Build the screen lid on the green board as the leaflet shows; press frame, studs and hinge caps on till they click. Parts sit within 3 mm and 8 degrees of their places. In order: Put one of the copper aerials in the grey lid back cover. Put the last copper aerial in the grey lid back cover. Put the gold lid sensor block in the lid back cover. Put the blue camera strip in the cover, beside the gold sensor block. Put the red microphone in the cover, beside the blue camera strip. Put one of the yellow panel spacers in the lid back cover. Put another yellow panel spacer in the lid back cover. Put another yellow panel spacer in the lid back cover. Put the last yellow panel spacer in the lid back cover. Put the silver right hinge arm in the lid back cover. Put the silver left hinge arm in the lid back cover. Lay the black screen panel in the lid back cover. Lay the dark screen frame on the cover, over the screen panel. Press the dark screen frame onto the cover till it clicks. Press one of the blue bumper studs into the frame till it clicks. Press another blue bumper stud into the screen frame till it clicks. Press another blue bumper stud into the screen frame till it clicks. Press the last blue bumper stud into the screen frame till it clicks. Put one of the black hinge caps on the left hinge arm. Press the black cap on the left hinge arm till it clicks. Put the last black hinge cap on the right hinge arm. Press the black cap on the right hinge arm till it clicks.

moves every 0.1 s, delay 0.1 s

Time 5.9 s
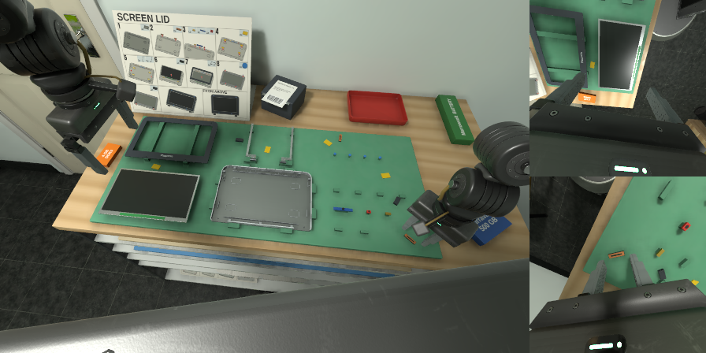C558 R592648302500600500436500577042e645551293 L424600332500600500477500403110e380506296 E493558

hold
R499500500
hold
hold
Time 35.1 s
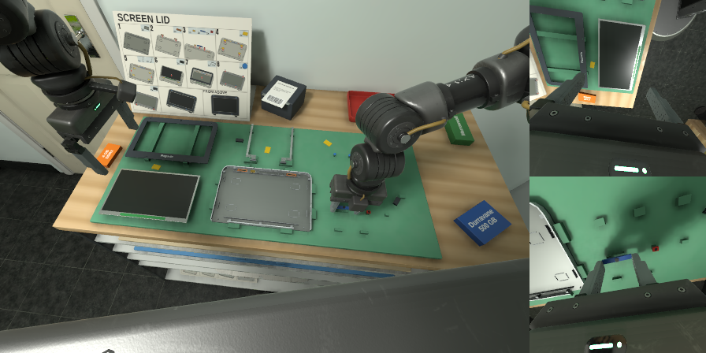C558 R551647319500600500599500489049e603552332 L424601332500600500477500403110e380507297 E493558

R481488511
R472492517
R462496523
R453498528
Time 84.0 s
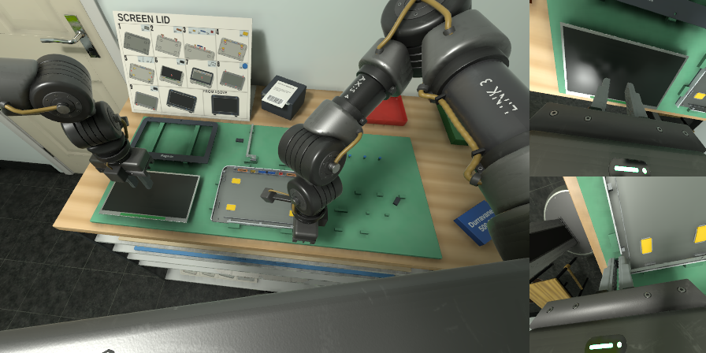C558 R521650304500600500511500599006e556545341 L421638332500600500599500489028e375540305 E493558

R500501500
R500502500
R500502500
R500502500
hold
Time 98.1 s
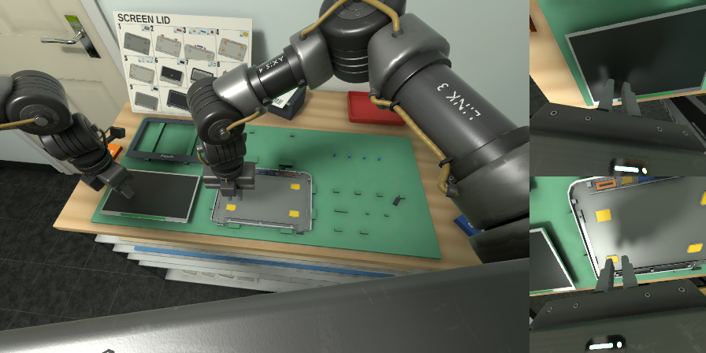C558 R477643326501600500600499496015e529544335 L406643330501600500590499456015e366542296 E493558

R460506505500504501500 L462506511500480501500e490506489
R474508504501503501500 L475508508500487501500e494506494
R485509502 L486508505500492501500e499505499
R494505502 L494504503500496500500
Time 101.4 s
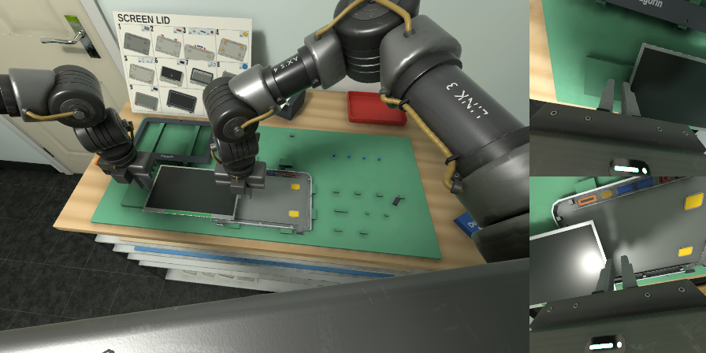C558 R489645328501600500599499489014e537545338 L422644335499600500599501489014e376545306 E493558

R547499500 L554499500
R547499500 L554499499
R546498499e545495502 L553500499
R545498499e545494500 L552499499e541501517
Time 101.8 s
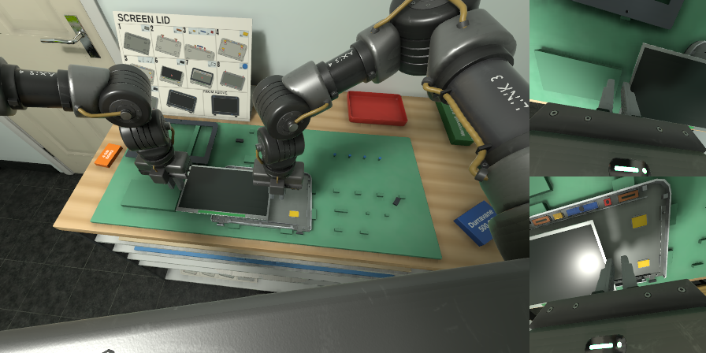C558 R510644327501600500599499489014e557544341 L443644335499600500599501489014e391547316 E493558

R542500499e544498498 L550500499
R535505500e537504497 L542505500
R527511499e530509497 L534512499
R517511500e521509497 L524511499
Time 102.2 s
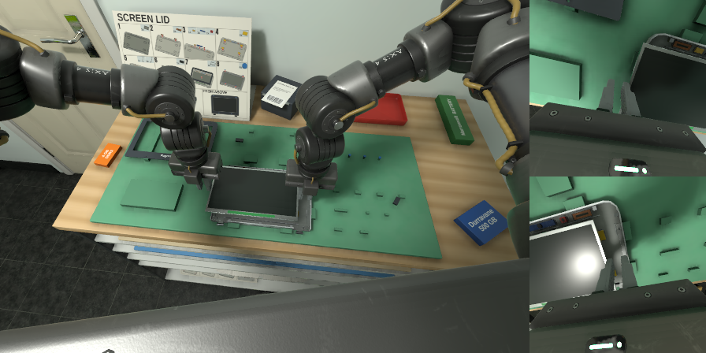C558 R527646327501600500599499489014e574543340 L460646335498600500599502489014e407548322 E493558

R509508500e513507498 L516508499
R502502500e506503499 L509503500
Re501498500
R497500499
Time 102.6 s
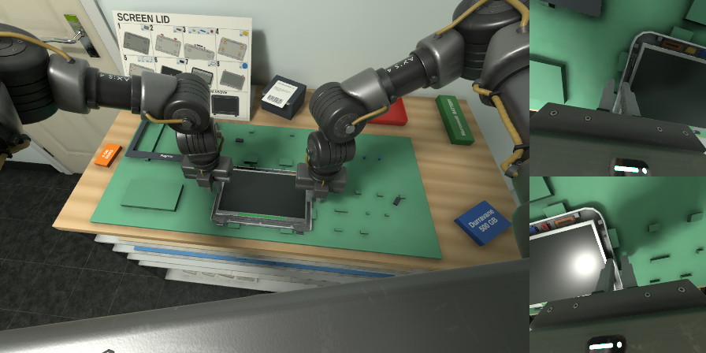C558 R532649327501600500599498489014e580546339 L465649335499600500599501489014e414551323 E493558

hold
hold
hold
hold
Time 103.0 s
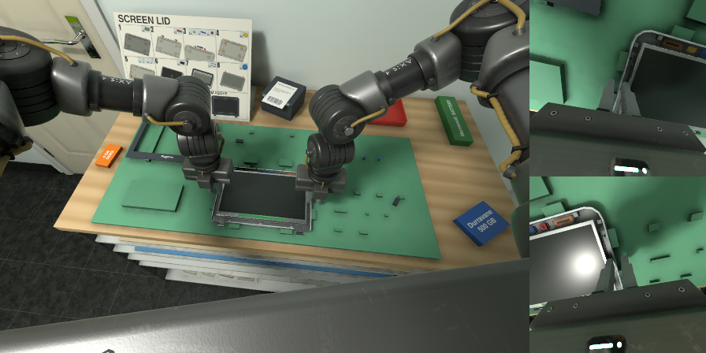C558 R532650327502600500599498489014e580547340 L465650334499600500599501489014e414552323 E493558

hold
R496499500 L503499499
R495499500
R495500500 L502499500
R496501500
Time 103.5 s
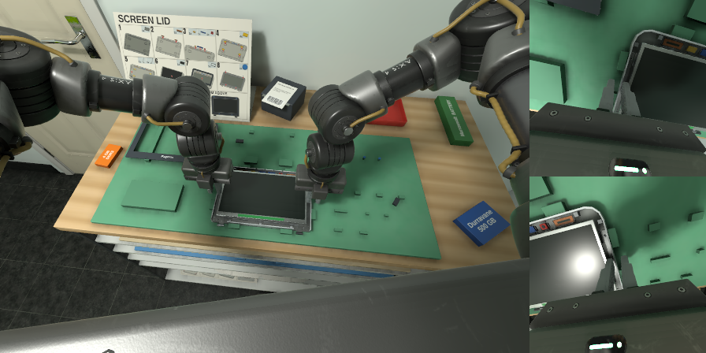C558 R532650327502600500599498489014e580547340 L465650334499600500599501489014e414552324 E493558

R496501500
R497501500 L504500500
hold
R498500500 L505499499
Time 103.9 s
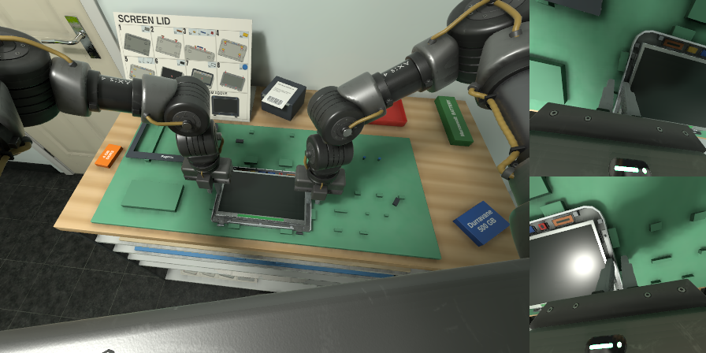C558 R532651327502600500599498489014e580547340 L465650334499600500599501489014e414552323 E493558

hold
R498499500 L505499500
hold
L504501500
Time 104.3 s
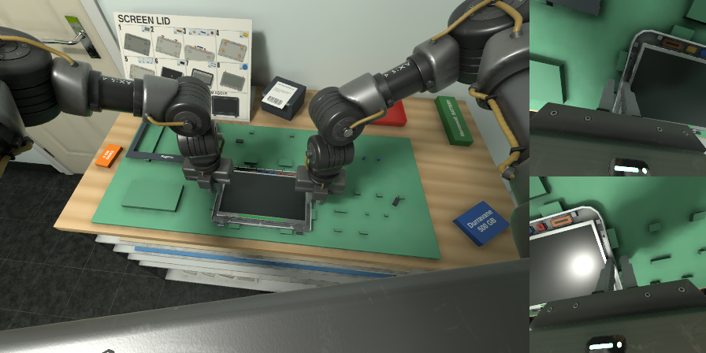C558 R532651327502600500599498489014e580548340 L465650334499600500599501489014e414552324 E493558

hold
L504501499
hold
R496499501 L503500500
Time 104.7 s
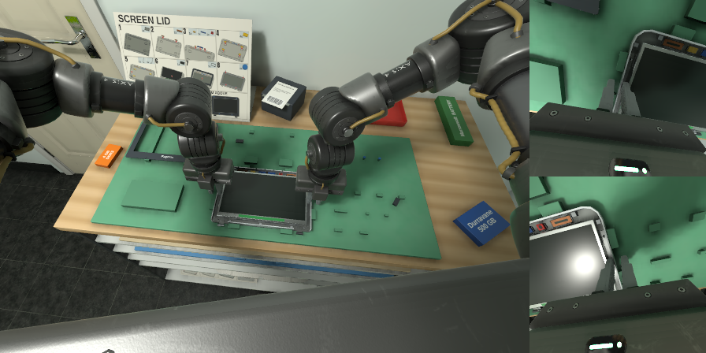C558 R532651327502600500599498489014e580548340 L466651334499600500599501489014e414553324 E493558

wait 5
R496500500 L503500499
R496501500 L503501499
R496501500 L504502499
R497502500 L504502499
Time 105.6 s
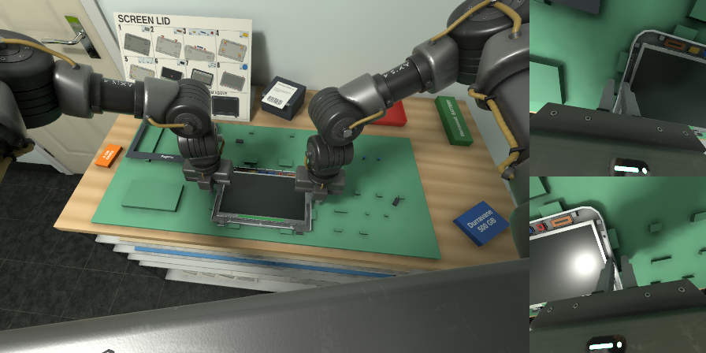C558 R532651327502600500599498489014e580548340 L465651334499600500599501489014e414553324 E493558

L503501499
R498500500 L502500500
L502500500
R498500500
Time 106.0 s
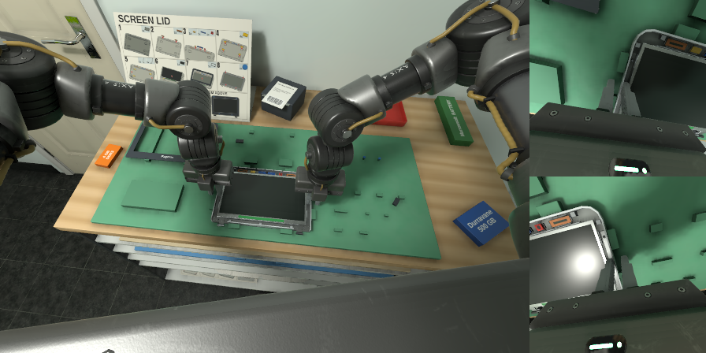C558 R532652327501600500599499489014e580549340 L465652334499600500599501489014e414554324 E493558

hold
hold
R500500500 L501500499
R501500500 L500500500
L499500500
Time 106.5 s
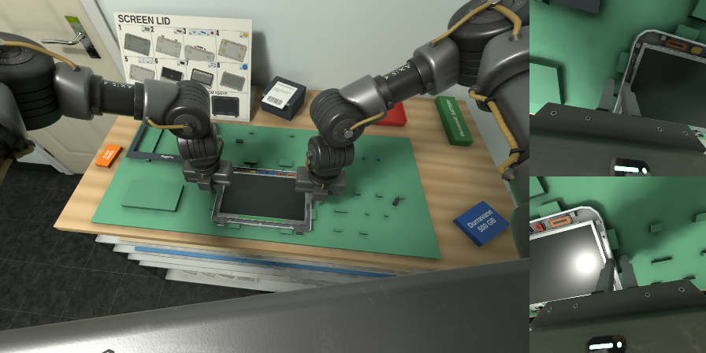C558 R532652327501600500599499489015e581549340 L465652334499600500599501489015e414554323 E493558

hold
hold
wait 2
R500499499 L500499500
R500497499 L500497500
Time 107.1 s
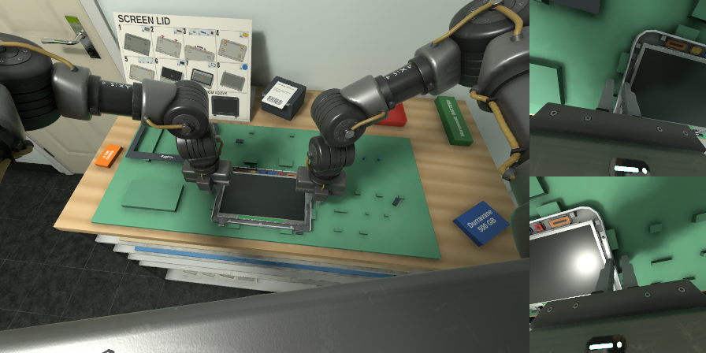C558 R532652327500600500599500489015e581549339 L465652334500600500599500489015e413554323 E493558

R500495500 L500495500
R500493500 L500493499
R501491500 L499491500
R502491500 L498491500
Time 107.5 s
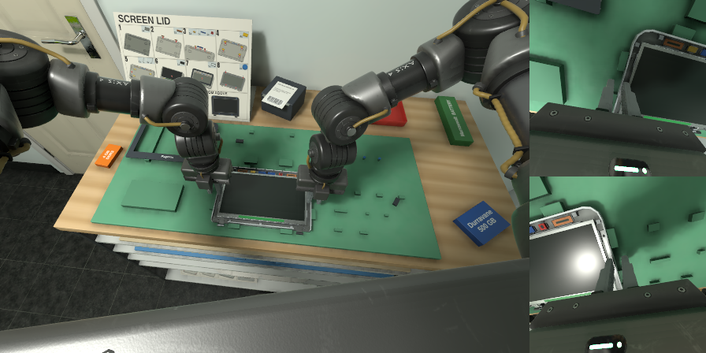C558 R533650327500600500599500489015e582547339 L465650334500600500599500489015e413553323 E493558

R501494500 L498494500
hold
hold
R500500500
R501499499500500500485 L500499500500500500523
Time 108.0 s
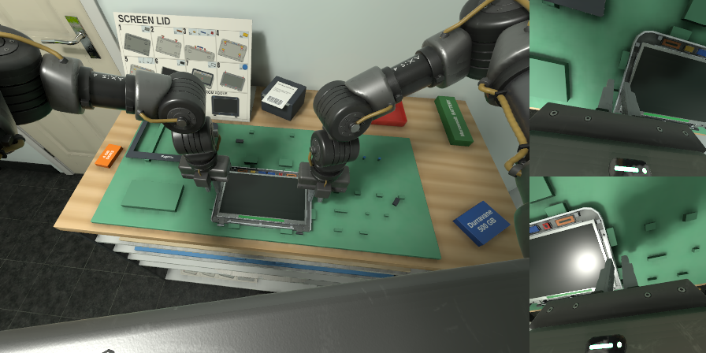C558 R533648327500600500599500489015e582545339 L464648334500600500599500489015e412551323 E493558

R505494499 L498493502500497500500
R510488499 L494488504500493500500
R518489498 L488489508500486500500
R523492498 L482492513500480500500
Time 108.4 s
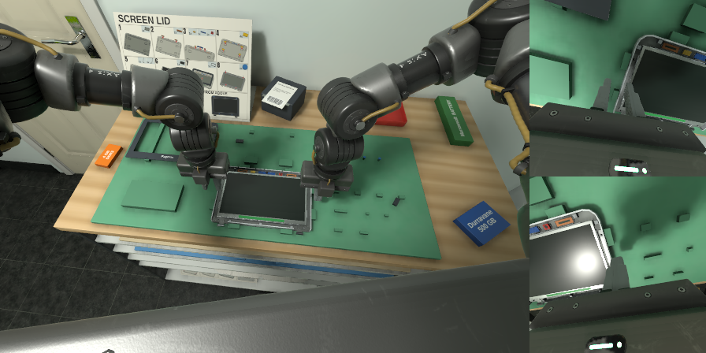C558 R535645327500600500599500489000e585543338 L463646335500600500600500494032e411549323 E493558

R520495498 L476496518500472500500
R514496499 L471499522500466500500
L468500524500463500500
R501499500 L466500525500462500500
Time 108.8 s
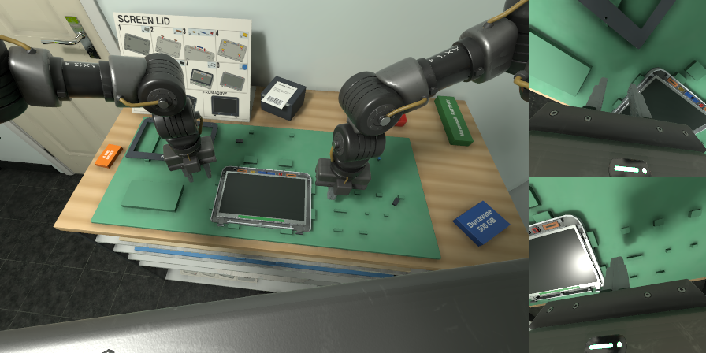C558 R543643326500600500599500489000e593541336 L453643343500600500595500533038e403549321 E493558

L465500525500461500500e486495495
L466500524500461500500e489492496
L467499524500462500500
L470500522500465500500
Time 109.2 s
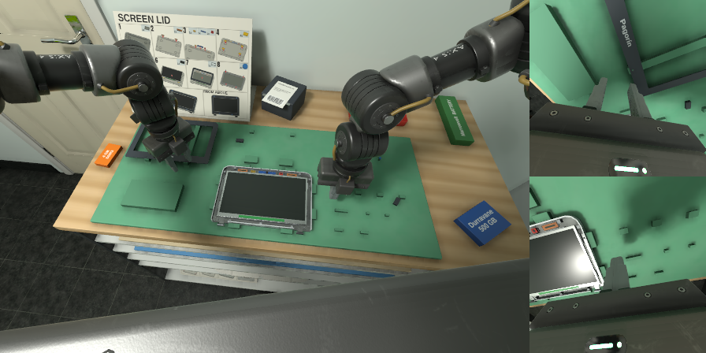C558 R544642326500600500599500489000e594540336 L439643353500600500561500579038e397548318 E493558

R500500500 L473504520501470501500
L479507516500476501500
L486508511500483500500
L493508506501490500500
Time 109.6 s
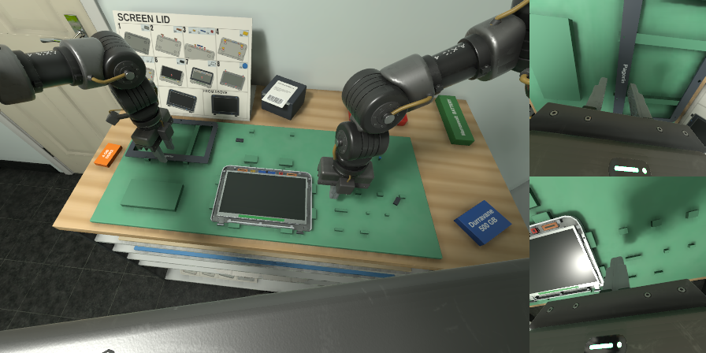C558 R544641326500600500599500489000e595540336 L428644362500600500520500598038e395551317 E493558

L497505502
L499501501500499500500
hold
hold
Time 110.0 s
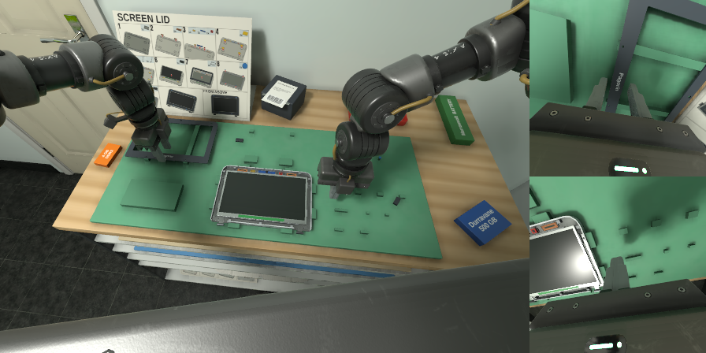C558 R544642326500600500599500489000e594540336 L426646364500600500511500599038e395553317 E493558

L500505499
L500510499
L500509500
L501506500
